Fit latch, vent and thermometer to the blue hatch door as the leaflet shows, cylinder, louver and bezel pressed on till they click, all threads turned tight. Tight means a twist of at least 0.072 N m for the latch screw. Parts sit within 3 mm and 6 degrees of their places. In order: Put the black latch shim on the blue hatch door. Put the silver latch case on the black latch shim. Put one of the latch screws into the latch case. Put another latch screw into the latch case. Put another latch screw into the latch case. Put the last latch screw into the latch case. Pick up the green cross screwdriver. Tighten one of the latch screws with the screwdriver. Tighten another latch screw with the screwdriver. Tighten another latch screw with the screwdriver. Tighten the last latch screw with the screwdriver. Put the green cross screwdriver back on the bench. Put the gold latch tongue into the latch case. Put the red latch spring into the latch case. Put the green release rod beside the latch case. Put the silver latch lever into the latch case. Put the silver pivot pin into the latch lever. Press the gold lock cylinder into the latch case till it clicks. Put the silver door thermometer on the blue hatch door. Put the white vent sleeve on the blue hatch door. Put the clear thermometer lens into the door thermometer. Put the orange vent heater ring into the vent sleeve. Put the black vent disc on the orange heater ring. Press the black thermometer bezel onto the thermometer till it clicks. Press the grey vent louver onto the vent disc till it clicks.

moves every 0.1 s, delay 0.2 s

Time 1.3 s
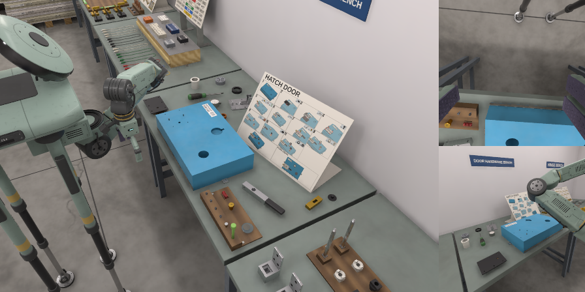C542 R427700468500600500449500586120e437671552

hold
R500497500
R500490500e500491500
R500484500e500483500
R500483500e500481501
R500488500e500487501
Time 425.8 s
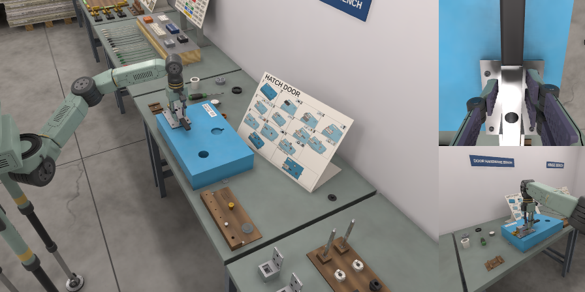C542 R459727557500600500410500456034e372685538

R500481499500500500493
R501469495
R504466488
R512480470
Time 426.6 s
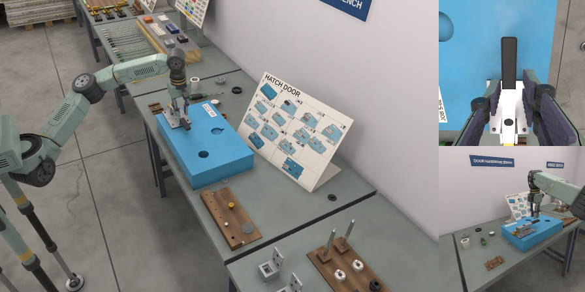C542 R466716538500600501411501455027e379678532

R522512448
R522512447
R521511447
R521511447
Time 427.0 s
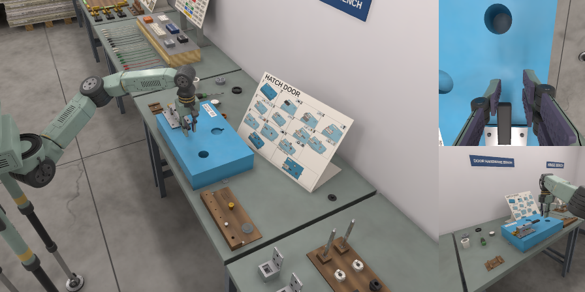C542 R475721515500600501410500456027e388679527

R521511449
R522512447
R521512447
R521511447
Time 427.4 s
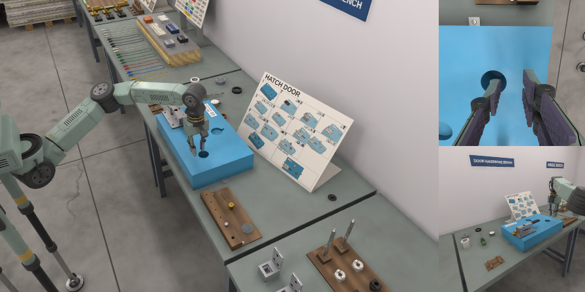C542 R484726491500600501410500456027e400681518

R521511449
R521511448
R521512448
R521512448
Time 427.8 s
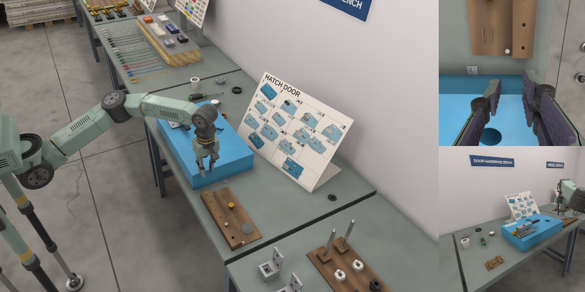C542 R493731468500600501410500456027e412683505

R521511448
R521511447
R521511449
R517509459500499499500
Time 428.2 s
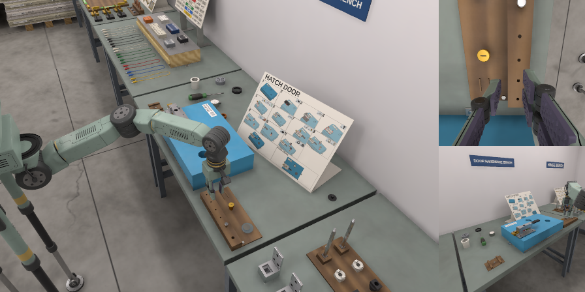C542 R503736444499600501410500456027e423687485

R513507467
R510505477
R506503486
R503501494
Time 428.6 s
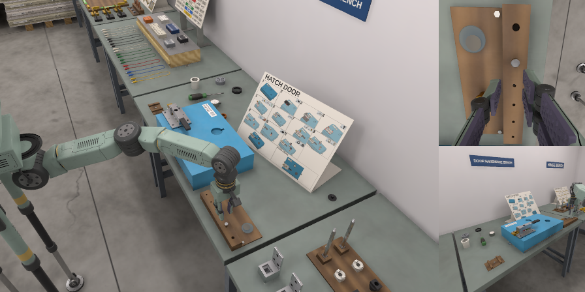C542 R508739430500600500411500455027e428690471

hold
hold
R500501501
R499506501499501500500
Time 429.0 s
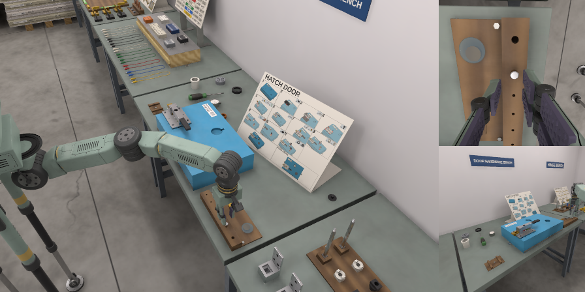C542 R509740427500600501411500455027e428691466

R497512500
R497515500
R499515500
R500512500
